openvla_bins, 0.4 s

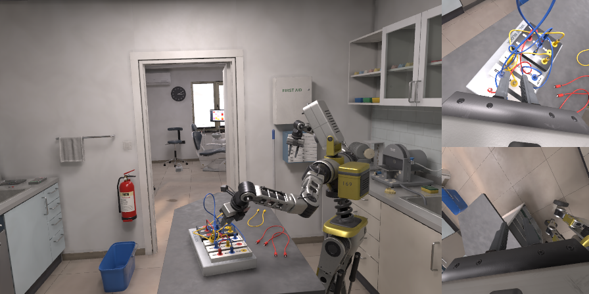R 483 54 2124, -14 94 31, 94 22 -25, 32. L 21 311 1300, -37 70 62, 79 -12 60, 23. Base. Camera 679, -4 -99 -15

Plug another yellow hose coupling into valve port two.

128 128 128 128 128 128 73 157 89 202 128 157 131 61 128 128 128
